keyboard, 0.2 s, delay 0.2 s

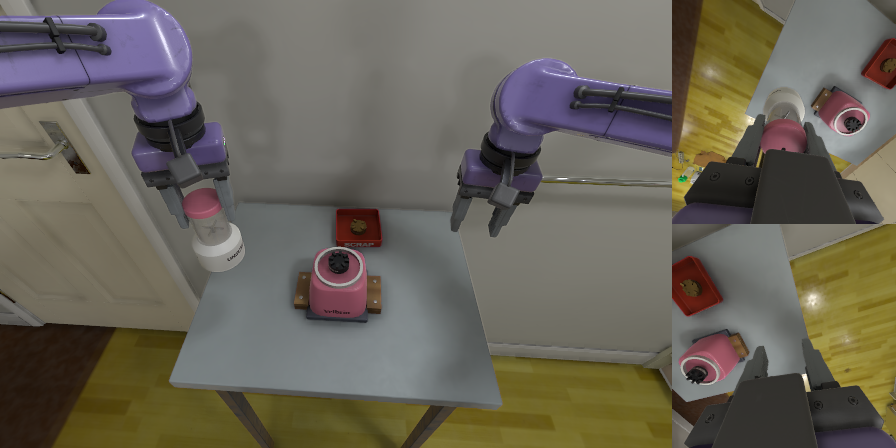R 224 388 368, -1 100 1, 98 1 -19, 50. L -182 328 333, -1 100 -1, 97 1 25, 52. Base. Camera 565, 0 73 69, 100 0 0

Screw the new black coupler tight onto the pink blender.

R> d1 q1 L> d43 r3 w3 q4 x10
